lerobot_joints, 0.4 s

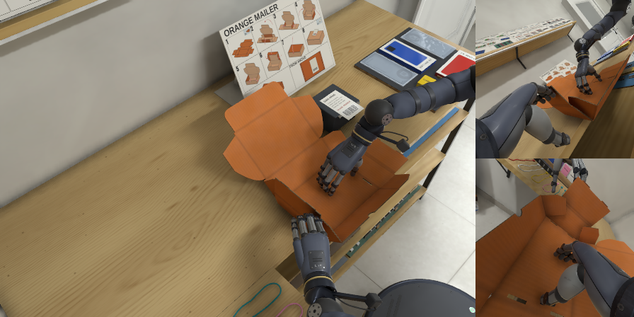R joints 33 31 -58 92 57 -51 -23, 485 -57 866, 2 1 -100, 41 91 2, 85, tips 13 -4 124, 21 96 125, 4 95 125, -13 97 121, -28 98 106. L joints 35 63 -74 90 7 34 45, 488 202 944, 34 -59 -74, -36 64 -68, 84, tips 15 3 124, 21 -97 125, 4 -96 125, -12 -97 122, -28 -97 106. Torso joints 826. Base. Camera 407 742 1855, 29 -58 -76, -89 -45 0
{"right_j1.pos": 32.9, "right_j2.pos": 31.3, "right_j3.pos": -57.6, "right_j4.pos": 92.4, "right_j5.pos": 57.3, "right_j6.pos": -51.5, "right_j7.pos": -23.1, "right_grip.pos": 88, "right_thumb_x.pos": 12.9, "right_thumb_y.pos": -4.1, "right_thumb_z.pos": 124.0, "right_index_x.pos": 21.0, "right_index_y.pos": 95.6, "right_index_z.pos": 125.4, "right_middle_x.pos": 3.9, "right_middle_y.pos": 95.4, "right_middle_z.pos": 124.7, "right_ring_x.pos": -12.5, "right_ring_y.pos": 97.0, "right_ring_z.pos": 121.5, "right_little_x.pos": -27.8, "right_little_y.pos": 97.7, "right_little_z.pos": 105.8, "left_j1.pos": 35.5, "left_j2.pos": 62.7, "left_j3.pos": -74.4, "left_j4.pos": 90.2, "left_j5.pos": 7.2, "left_j6.pos": 34.5, "left_j7.pos": 45.1, "left_grip.pos": 88, "left_thumb_x.pos": 15.0, "left_thumb_y.pos": 2.5, "left_thumb_z.pos": 124.3, "left_index_x.pos": 20.8, "left_index_y.pos": -97.1, "left_index_z.pos": 125.0, "left_middle_x.pos": 3.8, "left_middle_y.pos": -96.4, "left_middle_z.pos": 125.2, "left_ring_x.pos": -12.4, "left_ring_y.pos": -96.9, "left_ring_z.pos": 121.8, "left_little_x.pos": -27.7, "left_little_y.pos": -97.3, "left_little_z.pos": 106.0, "t1.pos": 826.0, "forward.pos": 0.0, "left.pos": 0.0, "turn_left.pos": 0.0}

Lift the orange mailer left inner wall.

{"right_j1.pos": 32.0, "right_j2.pos": 31.5, "right_j3.pos": -57.6, "right_j4.pos": 91.5, "right_j5.pos": 58.5, "right_j6.pos": -49.9, "right_j7.pos": -24.8, "right_grip.pos": 86, "right_thumb_x.pos": 14.6, "right_thumb_y.pos": -1.4, "right_thumb_z.pos": 124.0, "right_index_x.pos": 21.0, "right_index_y.pos": 95.5, "right_index_z.pos": 125.4, "right_middle_x.pos": 4.2, "right_middle_y.pos": 96.3, "right_middle_z.pos": 124.9, "right_ring_x.pos": -12.6, "right_ring_y.pos": 96.8, "right_ring_z.pos": 121.5, "right_little_x.pos": -27.3, "right_little_y.pos": 97.7, "right_little_z.pos": 105.8, "left_j1.pos": 50.7, "left_j2.pos": 57.0, "left_j3.pos": -85.8, "left_j4.pos": 82.5, "left_j5.pos": -8.8, "left_j6.pos": 46.4, "left_j7.pos": 60.6, "left_grip.pos": 88, "left_thumb_x.pos": 15.1, "left_thumb_y.pos": 2.5, "left_thumb_z.pos": 124.3, "left_index_x.pos": 20.9, "left_index_y.pos": -97.1, "left_index_z.pos": 126.0, "left_middle_x.pos": 3.9, "left_middle_y.pos": -96.6, "left_middle_z.pos": 125.2, "left_ring_x.pos": -12.4, "left_ring_y.pos": -96.5, "left_ring_z.pos": 121.8, "left_little_x.pos": -27.7, "left_little_y.pos": -97.5, "left_little_z.pos": 106.3, "t1.pos": 825.4, "forward.pos": -0.1, "left.pos": 0.0, "turn_left.pos": 0.0}
